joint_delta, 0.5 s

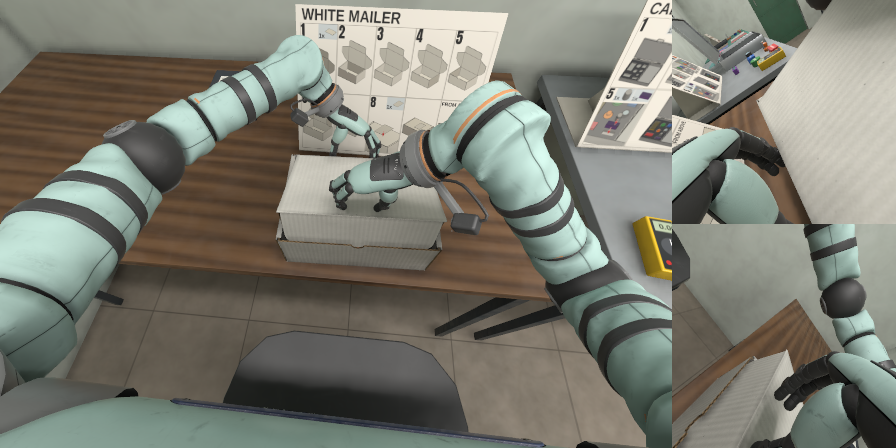R joints 45 25 -28 128 99 -110 20, 364 -3 199, 13 11 -98, 1 99 11, 40, tips 12 13 105, 18 66 106, 4 66 106. L joints 73 26 -55 57 126 -87 -22, 542 18 95, -24 0 -97, -7 100 2, 68, tips 12 1 105, 17 -80 106, 3 -80 105. Torso joints 241. Base. Head 6 54. Camera 130 7 568, 47 6 -88, 10 -100 -1

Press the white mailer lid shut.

R500499497493497499495499t500499499i500500500m500500500 L500501500502500500501499t501500500i500500500m500500500 B500500500
